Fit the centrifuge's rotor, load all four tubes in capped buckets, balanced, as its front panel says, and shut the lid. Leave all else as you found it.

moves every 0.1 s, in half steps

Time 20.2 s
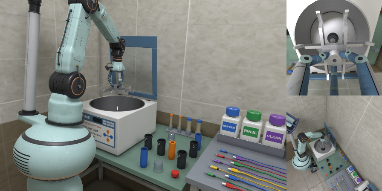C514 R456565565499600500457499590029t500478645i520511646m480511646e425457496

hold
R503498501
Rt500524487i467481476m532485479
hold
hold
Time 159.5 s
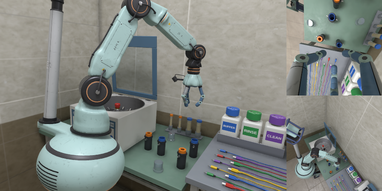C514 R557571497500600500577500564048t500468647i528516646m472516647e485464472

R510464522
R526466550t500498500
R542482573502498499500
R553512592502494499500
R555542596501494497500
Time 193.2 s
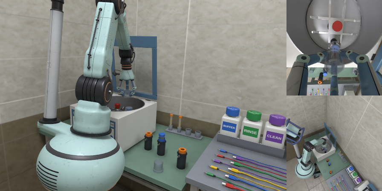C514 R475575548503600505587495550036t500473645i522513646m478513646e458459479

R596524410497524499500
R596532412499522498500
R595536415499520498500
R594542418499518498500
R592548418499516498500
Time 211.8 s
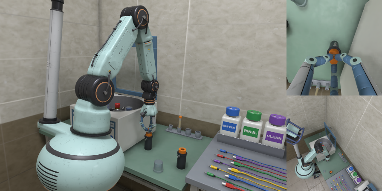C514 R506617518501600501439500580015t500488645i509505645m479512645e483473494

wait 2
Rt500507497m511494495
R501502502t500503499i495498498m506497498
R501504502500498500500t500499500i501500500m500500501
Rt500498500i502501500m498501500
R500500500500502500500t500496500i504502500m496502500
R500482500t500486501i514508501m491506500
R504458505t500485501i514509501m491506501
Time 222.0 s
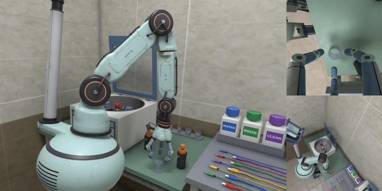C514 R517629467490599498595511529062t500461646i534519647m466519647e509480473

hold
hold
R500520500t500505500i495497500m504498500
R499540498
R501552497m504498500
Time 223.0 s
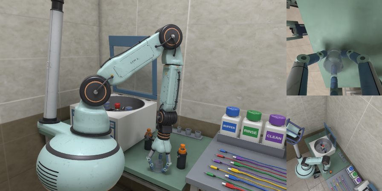C514 R517643467489599498595511529041t500471646i524514647m474514647e520493475

Rt500504500i499500500m502500500
Rt500504499i493497498m507497498
Rt500506498i491495496m509496497
Rt500507497i488493495m511494496
Rt500508497i488493495m512493496
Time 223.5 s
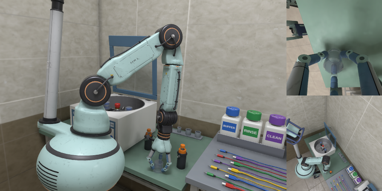C514 R518643467490599498595511529038t500473646i523513647m475514647e520493475

Rt500509497i487493495m512493495
R498498501i486492495m513493495
R500484500t500510496i485492494m514492494
R503466501500498500500t500511496i485491493m516492493
R506452504500496500500t500512496i484491493m517491493
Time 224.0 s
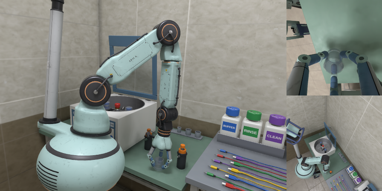C514 R518637467490599498595510530037t500474646i522513647m476513646e517489474

R511444504500496500500t500513495i483490491m518490492
R514440507500494500500i481490491m518490492
R525426510500490500500t500514494i480489490m519489491
R538412515500486500500t500515494m520489490
R552414517498482501500t500516494i479488489m522488490
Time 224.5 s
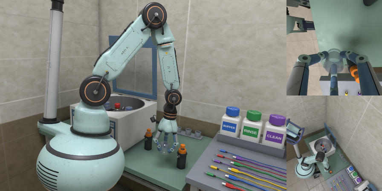C514 R524619469491600497592510537037t500474646i522513646m476513646e502474472

R567424519498482501500t500516493i478487488m523488489
R581448521501486502500t500517493i477487488m524487488
R585476519501492502500t500518492i476486486m524486487
R569496516500494500500t500519492i475486486m525486487
R545508510t500520491i474485485m526485486
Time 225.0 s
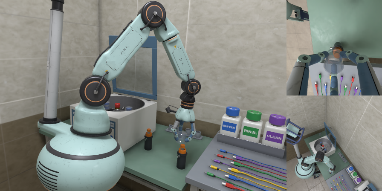C514 R544608474490599496587511547036t500474646i522513646m476513646e501473471

R522508505i473485484m527485485
Rt500521490i472484483m528484484
Rt500522490m529484483
R500500500t500523489i471483481m530483482
Ri470482481m531483481
Rt500524489i469482480
Rt500525488i468481479m533482480
Rt500526487i467481478m533481478
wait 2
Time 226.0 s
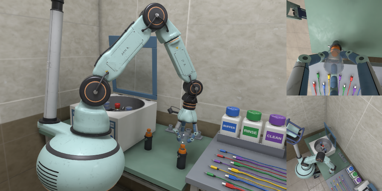C514 R547609475490599496587510548036t500475646i522513646m476513646e503475472

R500508500502500495500
R497516499505500491500
R497528499
R499538498501500497500
R500546500
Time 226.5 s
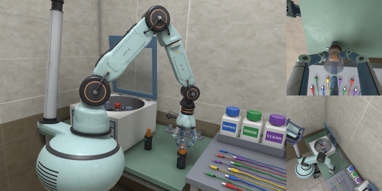C514 R546616475495600498588506548036t500475646i522513646m476513646e505477472

R500546500
R500536500
R500526500
R500520500
R500518500
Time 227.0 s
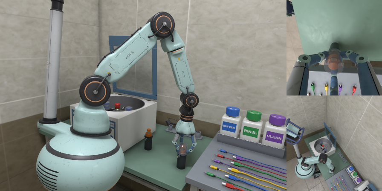C514 R546623475495600498588505548036t500475646i522513646m476513646e511482473

R500518500
R499520498
hold
hold
R500510500
R500498500500502500500
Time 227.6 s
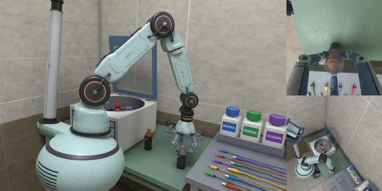C514 R546623475496600498588505548036t500475646i522513646m476513646e511482473

R496486502
R490470507500500500500
R473452517
R457438530500498500500
R440424542500486500500
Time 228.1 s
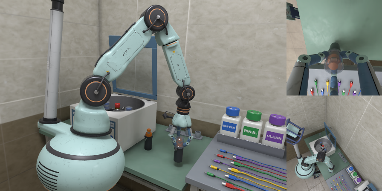C514 R541614479496600498588504548036t500475646i522513646m476513646e501474474

R429416547498472501500
R425414551498460501500
R423414552501452502500
R424414554501444502500
R424416554499440503500
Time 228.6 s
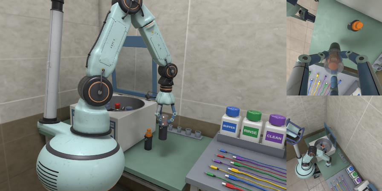C514 R523593491497600497567504574036t500475646i522513646m476513646e473459471

R425420556499438503500
R425424556501436502500
R422426559501434502500
R420432560501434502500
R419440563499436503500
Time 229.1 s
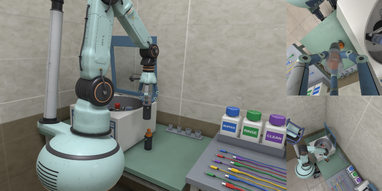C514 R500570508500600495508505600036t500475646i522513646m476513646e453454459

R416446569499434503500
R409458574501436502500
R403474575501438502500
R400498574502442504500
R404520572502448504500
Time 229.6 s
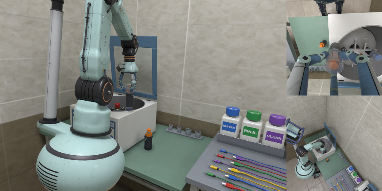C514 R477561524503600495456506590036t500475646i522513646m476513646e453454457

R404542568501456502500
R406556563501464502500
R409560555502480504500
R418558546
R439546531
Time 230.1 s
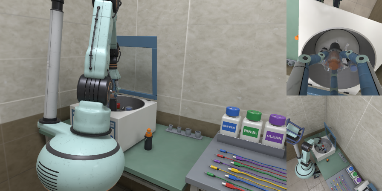C514 R450576542503600496431505572036t500475646i522513646m476513646e454457476

R458534520501500502500
R479518512
hold
R498500501
hold
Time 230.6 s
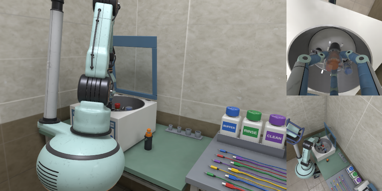C514 R444580544503600496431504572036t500475646i522513646m476513646e453459482

hold
hold
hold
R499506498
R496516497
R497534499
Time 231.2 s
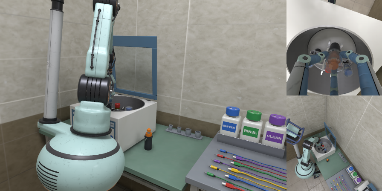C514 R444583544503600496431504572036t500475646i522513646m476513646e453460483

R498552501
R500564500
R500568500
R499560498
R500544500
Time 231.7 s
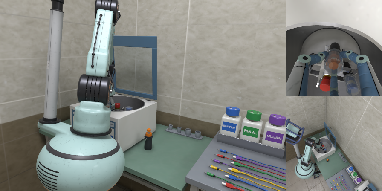C514 R444600544503600496431505572036t500475646i522513646m476513646e452465496

R500524500
R499512498
R500504500
hold
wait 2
R500500500t500514495i482489491m518490492
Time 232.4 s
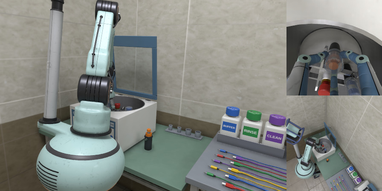C514 R444603544503600496431504572036t500475646i522513646m476513646e451467499

R500500500500498500500t500499500i499500500m501500500
Rt500498500i502501500m498501500
R500496500500502500500t500496500i503502500m497502500
R500478500t500492500i508504500m494504500
R499456503t500491500i508504500m494504500
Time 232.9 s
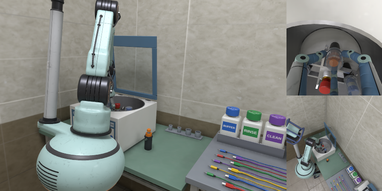C514 R444599544503600496431504572049t500468646i527516647m471516647e451466497

R496432511t500495500i506503500m496503500
R494414525m499501500
R491414555503496501500
R486422582504494505500
R483434599t500500501
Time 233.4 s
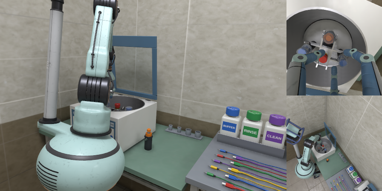C514 R441578558501600499429502571056t500464646i531518647m469518647e452462489

R484450596504496503500
R487466579
R491478555
R495490527
R499498507
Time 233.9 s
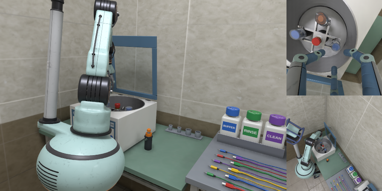C514 R438571574500600500428500570056t500464647i531518647m469518647e450466498

hold
hold
hold
B500503500
B500509500
B500515500
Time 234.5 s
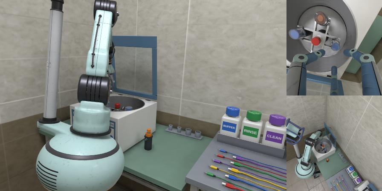C514 R437571574500600500428500570056t500464647i531518647m469518647e449466498

B500521500
B500526500
B500529501
B499533501
B499534500
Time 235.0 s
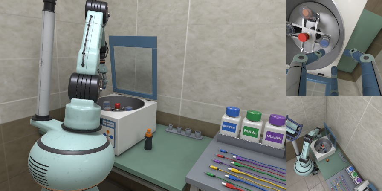C514 R424571582500600500428500570056t500464647i531518647m469518647e436466506

B500534500
B500534500
B500532500
B500530501
B500526501
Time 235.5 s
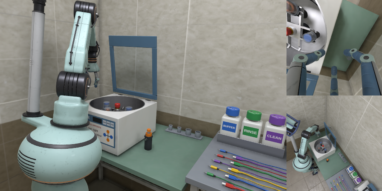C514 R410571592500600500428500570056t500464647i531518647m469518647e421466516

B499522500
B499516500
B500509500
hold
hold
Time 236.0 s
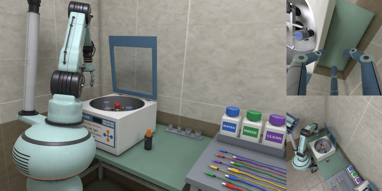C514 R402571596500600500428500570056t500464647i531518647m469518647e415466520

hold
hold
hold
hold
hold
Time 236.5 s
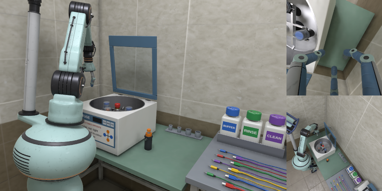C514 R403571596500600500428500570056t500464647i531518647m469518647e415466520

R495504513t500497500i502501500m497502500
R488512530500496500500
R478530551500482500500
R471544565499464498500i501501500
R469548566499450498500
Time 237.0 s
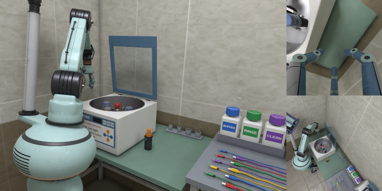C514 R398578608501600499416501555061t500462647i533519647m466520647e412473530

R472546558501442497500
R475544550502438499500
R477540544502438499500
R480540541501436497500
R481540538501438497500
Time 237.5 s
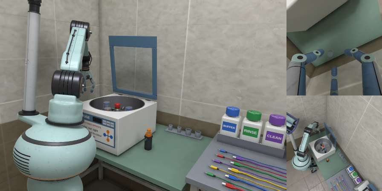C514 R391588620502600500400502505062t500461647i533519647m466520647e407486544

R481540535499438498500
R483542535499438498500
R482546533501438497500
R485550529502438499500
R494550529500440500500
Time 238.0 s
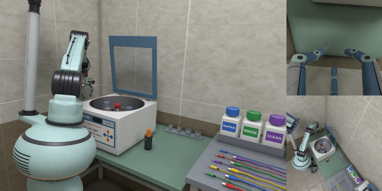C514 R386602629504600501418504444062t500461647i533520647m466520647e403498552

R503554534499438498500
R507556543501436497500
R509558551501440497500
R507570552501452497500
R505580547502468499500
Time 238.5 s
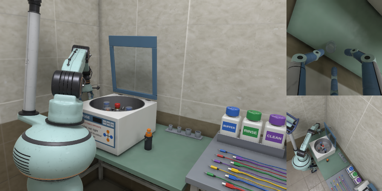C514 R388619642505600502457504410062t500461647i533520647m466520647e401519561

R503570530502482499500
R502550513
R500526504
R501508502
R500502500
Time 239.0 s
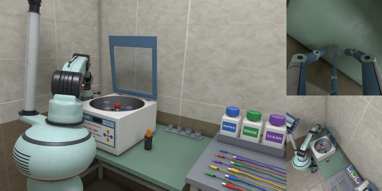C514 R388629645505600503461505408062t500461647i533520647m466520647e401531564

hold
hold
R498520501t500506500i496497500m504498500
R498540501499500503500
R498554501t500506500i496497500m504498500
R498556501t500506500i496498500m504497500
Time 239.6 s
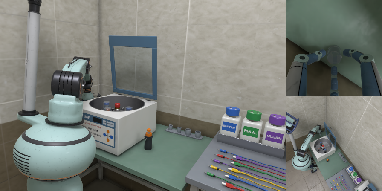C514 R388634645504600502461504408054t500467647i530517647m469518647e401537565

R498546501t500506500i495498500m504497500
R500526500t500506500i496498500m504497500
R500512500t500506500i496497500m504498500
Rt500506500i496497500m504498500
Rt500501500i500499500m501500500
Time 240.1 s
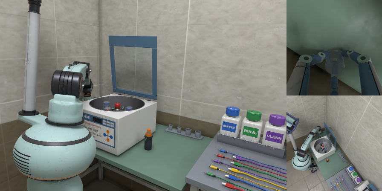C514 R388643645504600503461504408041t500475647i525515647m474515647e400543566

Rt500510496i487493495m513492495
Rt500520490i474485486m525485487
Rt500528484i466481477m533480478
Ri467481478m532481479
Rt500526486
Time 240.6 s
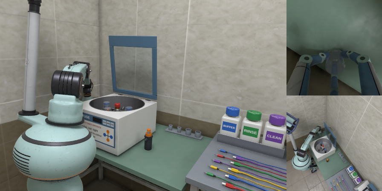C514 R388643645504600503461504408036t500477646i523514646m476514646e400543566

R500498500i468481479
R501484497
R503464492
R508438480
R516418468
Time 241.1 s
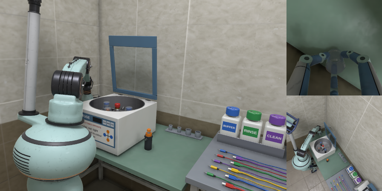C514 R389635643504600503461504408036t500478646i523514646m475513646e401532565

R526402457500504500500
R536396450499508498500
R544394444499512498500
R549400441498516501500m534483479
R557404438498520501500
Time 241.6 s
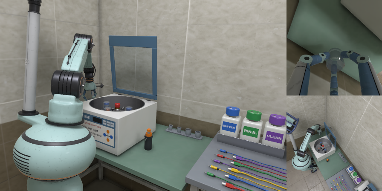C514 R399608629504600504453505412036t500478646i523514646m475513646e409500553

R561408433497524499500
R567416431497524499500
R570422429498526501500
R576428426498528501500
R579436425497528499500
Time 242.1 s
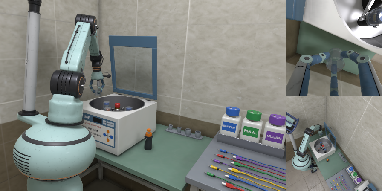C514 R415587612504600503436505423036t500478646i523514646m475513646e418477534

R585442422497530499500
R585450422497530499500
R586456421497530499500
R590462419497532499500
R591468417498532501500t500525487i468480479m534484479
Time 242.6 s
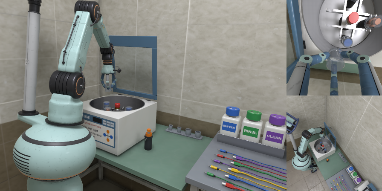C514 R438573591505600501417504444036t500478646i523514646m475513646e425464514

R593474416500532500500
R593482416499530498500
R590490415497530499500
R592496414497530499500
R592502414499528498500
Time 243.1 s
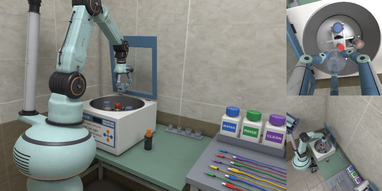C514 R466568565504600500404504473036t500478646i524513646m476514646e428459500

R590510410499526498500
R588516409497526499500
R586524410497524499500i467482479m533483480
R586536410497522499500
R582548412499520498500
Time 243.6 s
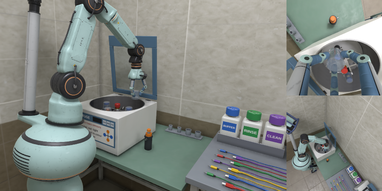C514 R489573541503600498400503496036t500478646i524514646m476514646e433459496

R574558414499516498500
R564574421498512496500
R554588432
R539600448497502499500
R527602465
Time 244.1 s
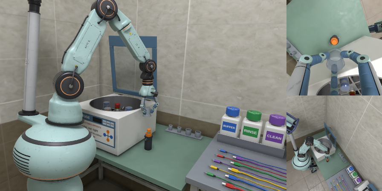C514 R504594521503600498400503505036t500478646i524514646m476514646e450466499

R516586481
R506556495
R501528497
R499512498
hold
